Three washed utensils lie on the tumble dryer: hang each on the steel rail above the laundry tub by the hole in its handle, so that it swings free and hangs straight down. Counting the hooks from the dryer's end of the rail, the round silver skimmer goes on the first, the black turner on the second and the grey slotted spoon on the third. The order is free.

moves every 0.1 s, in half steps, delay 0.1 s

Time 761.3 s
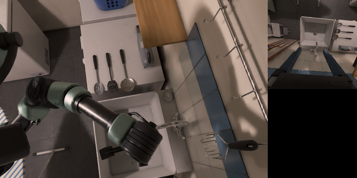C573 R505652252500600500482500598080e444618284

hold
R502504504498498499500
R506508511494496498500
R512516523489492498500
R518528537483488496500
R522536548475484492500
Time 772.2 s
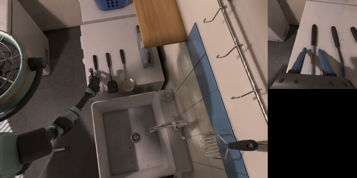C573 R432816383487571570598500518042e407744276

R500506503
hold
hold
R500500500500500500460
R500500500500498500460
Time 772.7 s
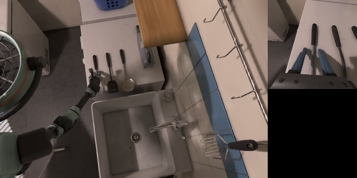C573 R432817383487571570598500518042e408743277

R500500500500498500466
hold
hold
hold
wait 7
R501486496
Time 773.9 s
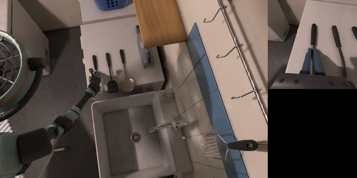C573 R432817383487571570598500518008e408743277

R502468489
R505454485
R503454484
R502468489
hold
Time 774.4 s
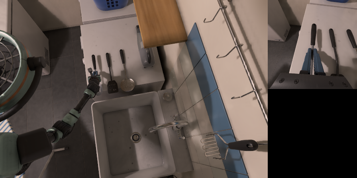C573 R432809380487571569598500518008e406747271

hold
R502498501
hold
hold
R500490500e497488500
R500478500e497476500
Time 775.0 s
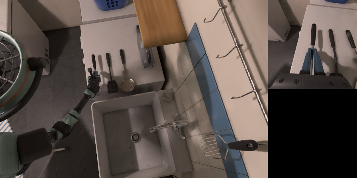C573 R432807380487571569598500518008e405747270

R500476500e498474499
R500486500e500486497
Re500496497
hold
hold
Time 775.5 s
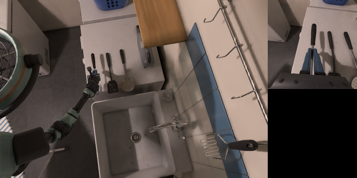C573 R432803380487571569598500518008e405743271

hold
Re488498505
Re481498510
Re480498511
Re480496511
Re480496511
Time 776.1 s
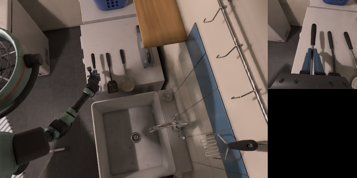C573 R432803380487571569598500518008e402743272

Re478494513
Re477492514
Re478492516
Re477490517
Re476488519
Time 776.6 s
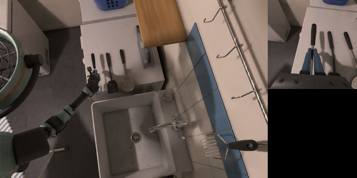C573 R432803380487571570598500518008e396741277

Re477488520
R500500500498502499500e478486523
Re476482524
Re478480529
Re481478531
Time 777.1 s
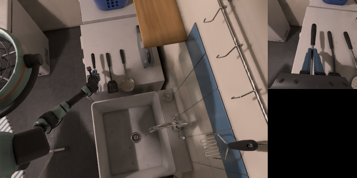C573 R432803380488571569598500518008e390737283

Re484474531
Re485472532
Re487470534
Re491468535
Re494464534
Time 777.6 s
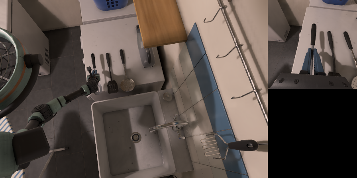C573 R432803380488571569598500518008e386730291

Re498464533
Re501462533
Re507462532
Re509460532
Re514460530
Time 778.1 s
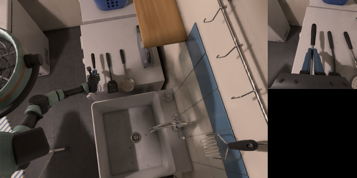C573 R432803380488571569598500518008e385720300

R501498498e516462527
R505488494e507468519
R513472488e497476513
R522450477e487474512
R530430468e484468515
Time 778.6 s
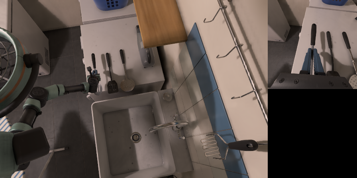C573 R434800378488571569598500518008e387710306

R537418460e484464515
R538412456e491462516
R532410451e493460515
R527410447e492462512
R526412446e498464511
